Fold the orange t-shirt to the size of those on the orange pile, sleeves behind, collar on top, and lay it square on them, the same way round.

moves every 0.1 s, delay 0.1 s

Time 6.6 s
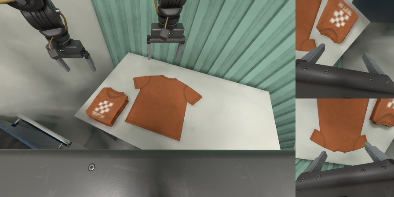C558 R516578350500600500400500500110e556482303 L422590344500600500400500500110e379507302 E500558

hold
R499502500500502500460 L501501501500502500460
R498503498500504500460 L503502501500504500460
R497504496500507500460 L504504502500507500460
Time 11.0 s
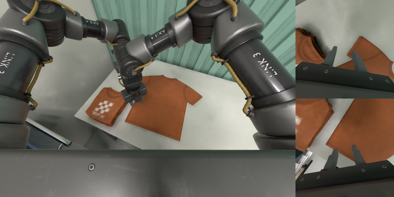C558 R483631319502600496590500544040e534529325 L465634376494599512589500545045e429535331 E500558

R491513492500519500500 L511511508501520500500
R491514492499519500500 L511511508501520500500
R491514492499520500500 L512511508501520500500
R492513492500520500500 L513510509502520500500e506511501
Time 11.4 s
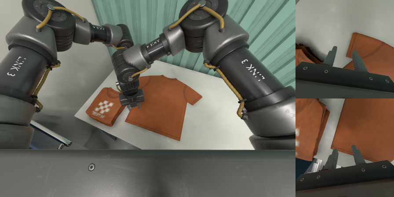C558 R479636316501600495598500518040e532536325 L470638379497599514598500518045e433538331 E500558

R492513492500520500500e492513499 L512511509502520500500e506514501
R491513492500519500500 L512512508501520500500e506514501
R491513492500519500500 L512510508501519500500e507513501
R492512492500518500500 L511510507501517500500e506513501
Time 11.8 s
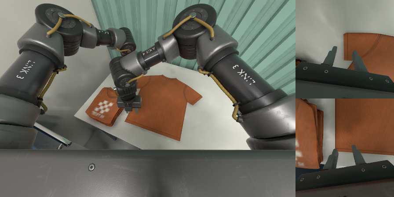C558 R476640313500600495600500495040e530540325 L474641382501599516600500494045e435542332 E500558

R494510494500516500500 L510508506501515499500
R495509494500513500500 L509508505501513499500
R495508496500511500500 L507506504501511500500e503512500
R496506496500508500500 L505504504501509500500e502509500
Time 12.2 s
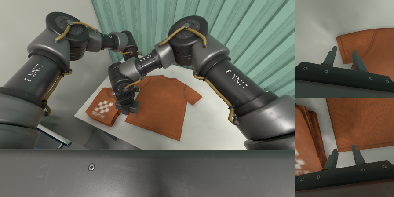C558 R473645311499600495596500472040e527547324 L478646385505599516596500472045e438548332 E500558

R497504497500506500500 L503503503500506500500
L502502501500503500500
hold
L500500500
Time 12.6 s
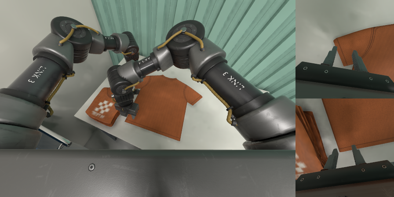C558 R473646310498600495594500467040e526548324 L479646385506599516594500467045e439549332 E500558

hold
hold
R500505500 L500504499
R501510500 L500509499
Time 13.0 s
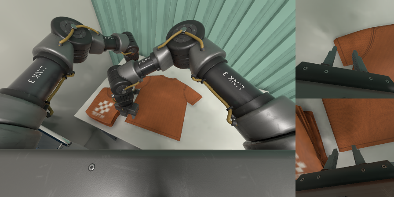C558 R473647310498600495594500467040e526548324 L479647385506599516594500467045e439549332 E500558

R501513499 L499513499
R501513500 L499513499
R501514499499501500500 L499513498501500500500
R501512499 L499511499
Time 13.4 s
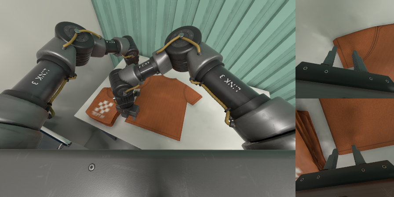C558 R473652310498600495594500466040e526553324 L478652385506598516594500467045e439553332 E500558

R501507500 L499507499
R500503500
hold
hold
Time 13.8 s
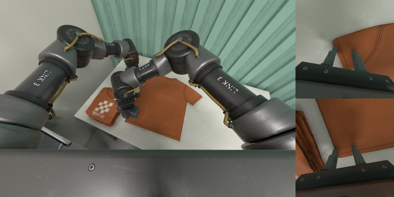C558 R473654310498600494594500466040e526554324 L478654385506598517594500467045e439554332 E500558

hold
L500500500
R500501500 L500502501
R500502500 L500503501
R500503500 L501503500
R500503499 L501503500
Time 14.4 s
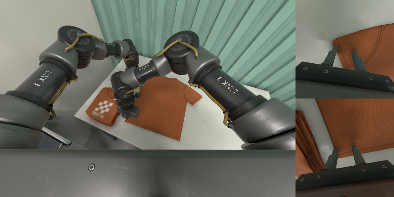C558 R473655310498600494594500466040e526555324 L478655385506598517594500467045e439555332 E500558

R500503499 L501503500
L500503500
R500502500 L500503500
R500503500
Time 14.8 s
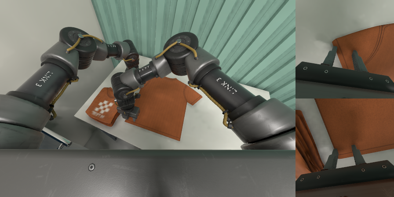C558 R473656310498600494594500466040e526555324 L478655385506598517594500467045e440556332 E500558

hold
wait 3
R500502500500500501494 L500503501500500500494
hold
hold
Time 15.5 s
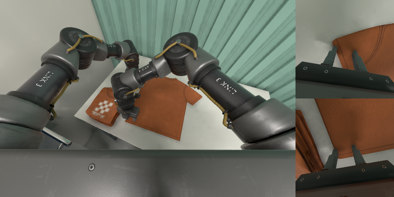C558 R473656310498600495594500466039e526555324 L478655386506598517594500467042e440556332 E500558

R500503500500500500494 L500503500499501500494
hold
R500502500500500500494 L500503500500500500494
hold
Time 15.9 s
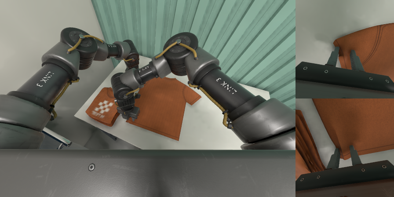C558 R473656310498600495594500466023e526555324 L478655386506598517594500466027e440556332 E500558

R500503500500500501494 L500503500500500499494
hold
R500502500499500500494 L499503500500500500494
hold
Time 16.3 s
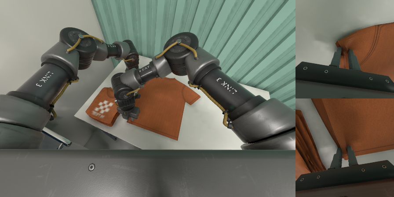C558 R473656310498600495594500466011e526555324 L478655386506598517594500466016e440556332 E500558

R499503501500500500497 L500504500500500500495
hold
R500503500500500500497 L500503500499500500497
R500502500
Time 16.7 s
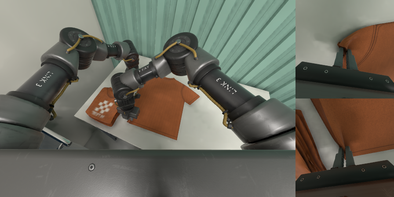C558 R473656310498600495594500466003e526555324 L478655386506598517594500466006e440556332 E500558

L500503500500500500497
R500503500 L500504500500500500500
R500503500500500500497
L500503500
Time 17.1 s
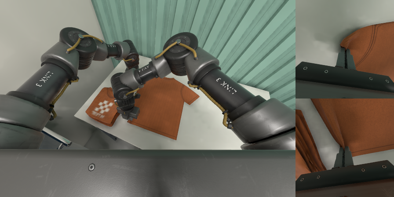C558 R473656310498600495594500466003e525555324 L478655385506598517594500466003e440556332 E500558

hold
R500502500499500500504 L500503500500500500504
hold
L500504500
R500503500
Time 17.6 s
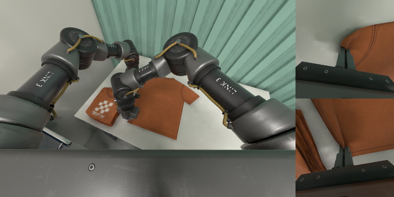C558 R473656310499600495594500466003e525555324 L478655386506598517594500466003e440556332 E500558

L500503500
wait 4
R500502500
L500504500
hold
hold
hold
Le496511499
hold
L499504500e495516499
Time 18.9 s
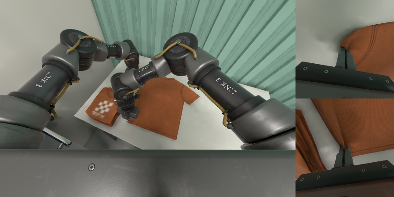C558 R473656310498600495594500466003e525556324 L479656385506598517594500466003e439558332 E500558

L499503500e497515500
R501501500500499501500 L499501500e497511500
Re506507502 L500499500
R501499500501500501500 L502495499
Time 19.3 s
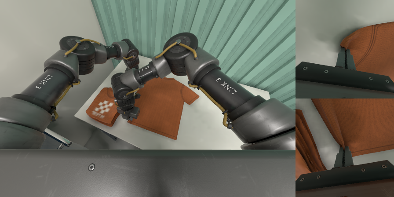C558 R473656310498600495594500467003e526556324 L479655385506598517594500466003e438562331 E500558

R501497500501500502500e508507503 L503491499
R502496500502500502500e508503503 L505487498501500501500
R502495499502500502500 L506485498502500501500
R502494499502500503500 L508483497503500501500
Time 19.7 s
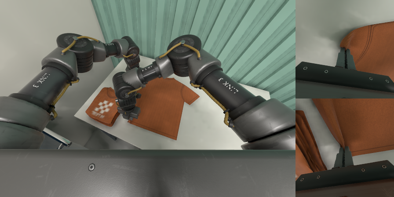C558 R474654309495600497594503467003e529557325 L480651385505598518594501467003e437558332 E500558

R502493499502500504500 L509482496503500501500
R503492499502500505500 L512480495503500502500
R504492499503500505500 L514479495503500502500
R505493499503500506500 L517480494504501502500
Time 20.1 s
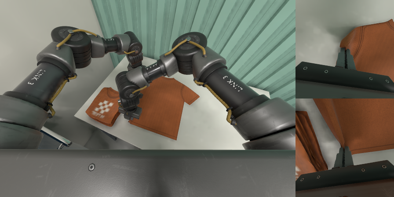C558 R475651309489599500594510467003e534556327 L485643383503597522594505467003e438553332 E500558

R505493497503500507500 L519480494505501501500
R505494498503500507500 L520483493505500501500
R506495498504500507500 L521485493505500502500
R506495498504500507500 L523487492506501503500
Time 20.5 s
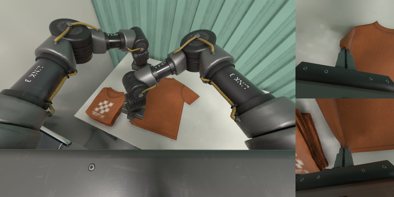C558 R477649309480598505592520468003e541556329 L492636380501596529594509467003e442549332 E500558

R506496497504500508500 L525488491506501502500
R506497497503500508500 L525490490506501502500
R506498498503501508500 L524494491507500502500
R506499498503500508500 L525499491507501503500
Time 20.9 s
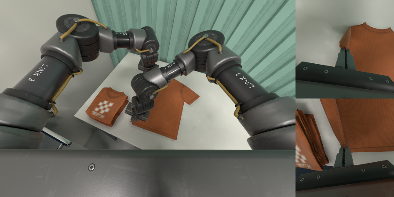C558 R479648308471595509590530468003e546557330 L501632377499593536593514466003e448547331 E500558

R506500498503500508500 L524503491507501503500
R506502498503500508500 L524506492506501502500
R506502498503500508500 L523509492506501502500
R505502498503500507500 L522510492506501502500
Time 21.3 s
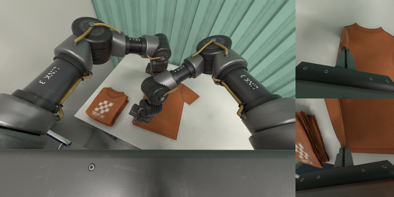C558 R481648307461591513586541470003e555561331 L511634374497590544592519467003e458548329 E500558

R505502498502500507500 L521511492506501502500
R504503498502500506500 L519513493505501502500
R504504498502500505500 L518515493504501502500
R503504498502500505500 L517516494504501502500e519521491
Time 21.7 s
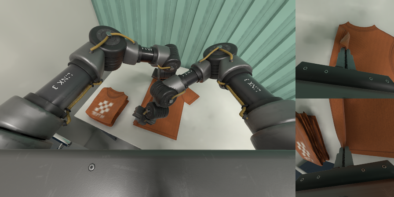C558 R483649306453587516582549471003e563567330 L519638371495586551591525467003e467552326 E500558

R503505499501500505500 L515516494503501502500e516525491
R503505499501500504500 L513516495503500502500
R503504499501500503500e512509497 L511514496
R502503499501500503500 L509513497502501501500
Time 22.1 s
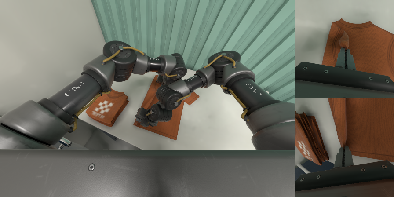C558 R484651306448584518579555472003e571573328 L525646368493584554590528468003e476562321 E500558

R501503499501500503500 L506511498502501501500e508514494
R501503499 L505509498e504517495
R501503499 L504508498501500501500e503517495
R501502499500500501500 L503506499e502514496
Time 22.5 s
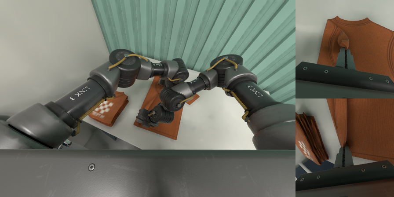C558 R485652306446582519577557472003e574576327 L527649368492583556590530468003e478566320 E500558

L501505499e500510498
Le498506500
hold
R499500500
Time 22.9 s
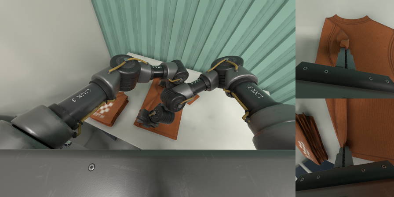C558 R485652305446582519577557472003e576577327 L528651368492582556590531468003e478570319 E500558

hold
R500500500500500500519 L501500500500500500522
L501499500
R500499500501500500500
L500498500
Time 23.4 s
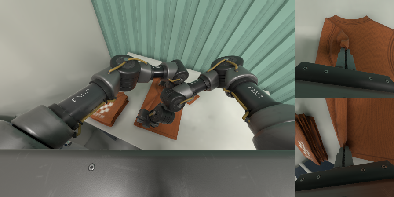C558 R485652306446582519577557472005e575577327 L528651368492582556590531468003e478570319 E500558

R500498499 L500498499
R500497499500500499500 L501497499
R501496500
R502497500 L502498500499500499500
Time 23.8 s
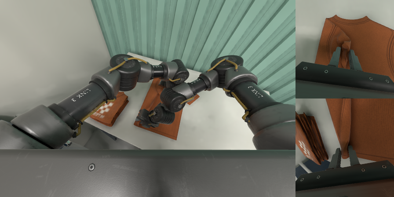C558 R485651305446582519577557473022e574575328 L528650367492582556590531468025e478569319 E500558

R502499499499500499500 L503498499
R504499498499500498500 L505498498499500497500
R507500497499500497500 L508499497500500495500
R510500497499500497500 L509500497500500494500
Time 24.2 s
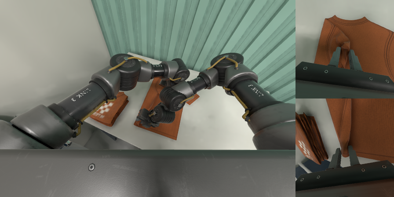C558 R486651305447583519578556472022e574574328 L529649367493583555590529467025e478569319 E500558

R512500496499500496500 L511500496500500494500
R513499496499500496500 L512500495501500494500
R513499495499500496500 L512499495501501493500
R513499495498500496500 L511499495500501493500
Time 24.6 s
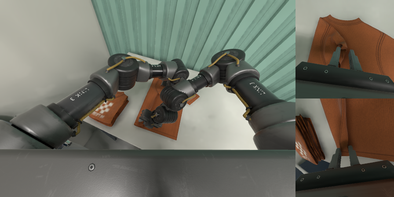C558 R491650303451586518581552472022e573571329 L534649366500583556592521468025e476570320 E500558

R513498495498500496500 L511498496500501494500
R512496496498500495500 L512496496500500494500
R512494495498500495500 L511493496500500494500
R510490496498500494500 L509490497500500495500
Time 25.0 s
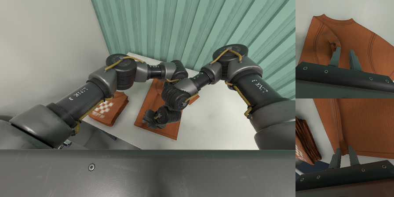C558 R496650302456589515584546470022e573566330 L538648364508583556593513467025e475570320 E500558

R509487496498500494500 L506488498500500495500
R507485498499500494500 L505486498499500496500
R506486498499500495500 L504487499499500497500
R504488498498500496500 L504488499500501497500
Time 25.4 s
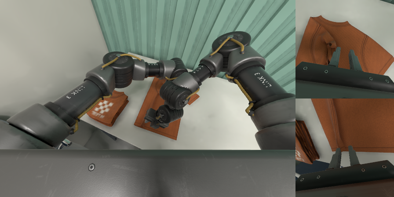C558 R500644300464592513587538469022e566554332 L542643363514582555594506467025e473568322 E500558

R504491498498500497500 L503491499500500498500
R502494499499500498500 L501494499
hold
hold
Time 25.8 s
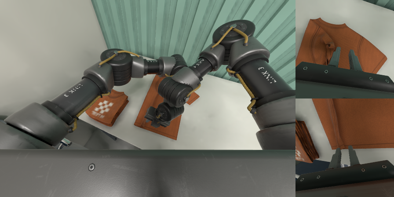C558 R501641300467594512588535469022e564550332 L542640362516582555594504467025e472566322 E500558

hold
R499500500 L499500501 B500500499
L498500501 B500500497
R498500500500499500500 L497500501 B500500494
R498500500 L496500501500499499500 B500500491
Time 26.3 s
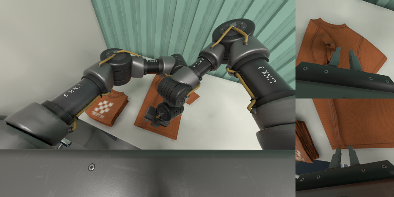C558 R501641300467594512588535469022e564550332 L542640363516582555594504467025e472566323 E500558

R497500500500499500500 L494500502 B500500488
R495500500500498500500 L492500502500498500500 B500500485
R493500500500497500500 L489500502500498500500 B500500483
R492500500500497500500 L486500503500497500500 B500500481
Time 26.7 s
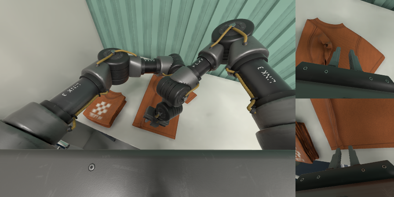C558 R500641300467594511589534471022e564550331 L539640363515582555595504469025e469567324 E500558

R491500500500497500500e492496501 L483500504500497500500 B500500479
R490500499500497500500e490495500 L482500504500496500500 B500500478
R489499499500496500500e492499501 L480500505500496500500 B500500477
R488499499500495500500 L478500505500496500500 B500500476
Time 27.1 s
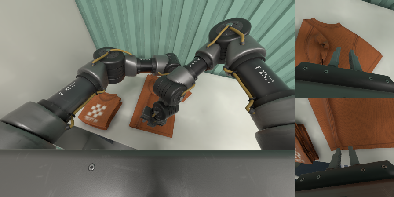C558 R496641300467594509590534474022e560549332 L533640365513582556596503473025e465567325 E500558

R487500500500495500500 L476500505500495501500 B500500476
R487500499500496500500 L476500505500495501500 B500500477
R487500498500496500500 L475500504500495500500 B500500478
R486500498500495500500 L475499504500495500500 B500500479
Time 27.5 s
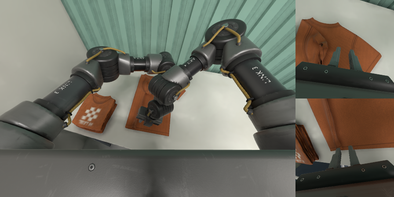C558 R491641299466594507592534480022e557550331 L523640367509582557598504479025e458567328 E500558

R486500498500495500500 L476500503500495500500 B500500480
R488500499500496500500 L478500503499496500500 B500500482
R489499498500496500500 L479500502499496500500 B500500484
R490499498500496500500 L480500502500496500500 B500500487
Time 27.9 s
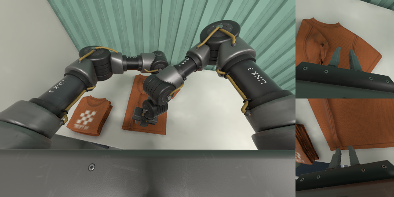C558 R486641299466594505593534486022e553551331 L515640368506582557599503485025e452567329 E500558

R491500498500497500500 L483500501500497500500 B500500489
R492500499500497500500 L485500501500497500500 B500500492
R494500498 L488500501 B500500495
R495500499500498500500 L490500500500498500500
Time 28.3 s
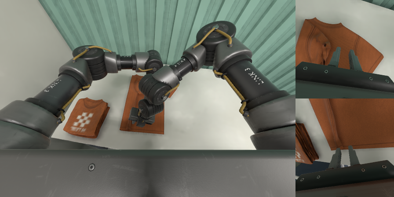C558 R482641298466594503594534491022e550551331 L507640369503582557599503490025e446568330 E500558

R496500499 L492500500
R496500500500499500500 L494500500500499500500
L496500500
hold
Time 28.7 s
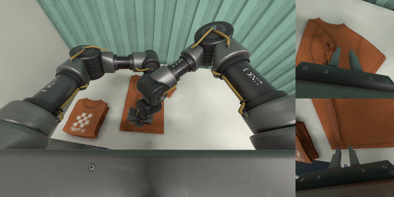C558 R481641298466594503594534492022e549551331 L504640369502582557600503492025e444568330 E500558

R500499499
hold
hold
R500500500
